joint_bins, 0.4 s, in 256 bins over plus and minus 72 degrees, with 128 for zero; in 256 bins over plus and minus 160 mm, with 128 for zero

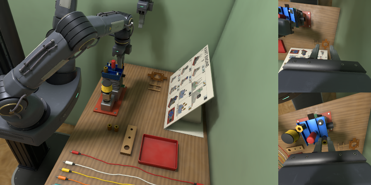R joints -38 58 31 74 -37 76 84, 359 197 1017, 0 0 -100, 14 99 0, 17. L joints -3 8 -15 82 -18 86 -12, 416 380 1158, 0 0 -100, 0 100 0, 36. Torso joints 538. Base. Camera 543 -636 1623, -7 73 -68, 98 18 10

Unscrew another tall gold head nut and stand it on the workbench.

136 133 143 128 116 134 51 1 128 128 128 128 128 128 128 83 127 128 128 128
